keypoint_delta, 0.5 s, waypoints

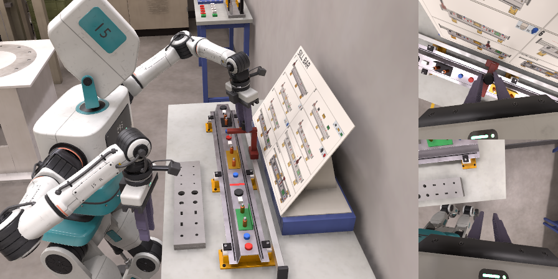R -177 768 764, 0 100 0, -18 0 -98, 27. L 109 808 1320, 12 99 9, 55 1 -84, 30. Base. Camera 982, -2 55 84, 100 3 0

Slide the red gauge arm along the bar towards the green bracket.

R500500499500501501500501501 L510500336484499521516501471 B500500500
